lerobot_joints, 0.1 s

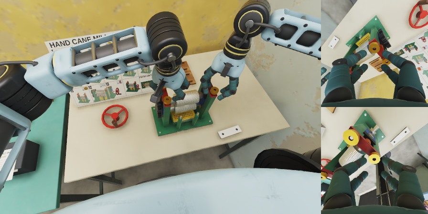R joints 88 75 -87 122 -78 91 0, 366 -263 239, -15 14 -98, -68 -74 0, 32, tips 18 -24 131, 19 24 131, -19 24 131, -19 -24 131. L joints 80 2 -79 97 -109 95 143, 391 -113 252, 16 -13 -98, 62 78 0, 32, tips 18 24 131, 19 -25 131, -19 -23 131, -19 24 131. Torso joints 764. Base. Camera 119 -18 647, 48 -11 -87, -23 -97 0
{"right_j1.pos": 88.2, "right_j2.pos": 75.2, "right_j3.pos": -87.4, "right_j4.pos": 122.1, "right_j5.pos": -78.3, "right_j6.pos": 91.1, "right_j7.pos": -0.3, "right_grip.pos": 29, "right_thumb_x.pos": 18.5, "right_thumb_y.pos": -24.1, "right_thumb_z.pos": 130.9, "right_index_x.pos": 18.6, "right_index_y.pos": 24.2, "right_index_z.pos": 131.2, "right_middle_x.pos": -18.6, "right_middle_y.pos": 23.8, "right_middle_z.pos": 131.0, "right_ring_x.pos": -18.6, "right_ring_y.pos": -23.6, "right_ring_z.pos": 131.3, "left_j1.pos": 79.9, "left_j2.pos": 1.7, "left_j3.pos": -78.6, "left_j4.pos": 96.9, "left_j5.pos": -108.8, "left_j6.pos": 94.9, "left_j7.pos": 143.1, "left_grip.pos": 29, "left_thumb_x.pos": 18.2, "left_thumb_y.pos": 23.7, "left_thumb_z.pos": 130.8, "left_index_x.pos": 18.6, "left_index_y.pos": -24.7, "left_index_z.pos": 131.0, "left_middle_x.pos": -18.6, "left_middle_y.pos": -23.5, "left_middle_z.pos": 131.1, "left_ring_x.pos": -18.6, "left_ring_y.pos": 24.1, "left_ring_z.pos": 130.8, "t1.pos": 764.5, "forward.pos": 0.0, "left.pos": 0.0, "turn_left.pos": 0.0}

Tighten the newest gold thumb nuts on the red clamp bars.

{"right_j1.pos": 88.8, "right_j2.pos": 71.2, "right_j3.pos": -88.5, "right_j4.pos": 120.9, "right_j5.pos": -80.7, "right_j6.pos": 97.6, "right_j7.pos": -36.1, "right_grip.pos": 28, "right_thumb_x.pos": 18.4, "right_thumb_y.pos": -24.5, "right_thumb_z.pos": 130.9, "right_index_x.pos": 18.6, "right_index_y.pos": 24.2, "right_index_z.pos": 131.5, "right_middle_x.pos": -18.6, "right_middle_y.pos": 23.5, "right_middle_z.pos": 131.1, "right_ring_x.pos": -18.6, "right_ring_y.pos": -23.8, "right_ring_z.pos": 131.3, "left_j1.pos": 79.7, "left_j2.pos": 1.7, "left_j3.pos": -78.8, "left_j4.pos": 96.9, "left_j5.pos": -109.0, "left_j6.pos": 94.8, "left_j7.pos": 143.1, "left_grip.pos": 29, "left_thumb_x.pos": 18.2, "left_thumb_y.pos": 23.6, "left_thumb_z.pos": 130.8, "left_index_x.pos": 18.6, "left_index_y.pos": -24.8, "left_index_z.pos": 131.4, "left_middle_x.pos": -18.6, "left_middle_y.pos": -23.1, "left_middle_z.pos": 131.1, "left_ring_x.pos": -18.6, "left_ring_y.pos": 24.2, "left_ring_z.pos": 130.7, "t1.pos": 766.2, "forward.pos": 0.0, "left.pos": 0.0, "turn_left.pos": 0.0}
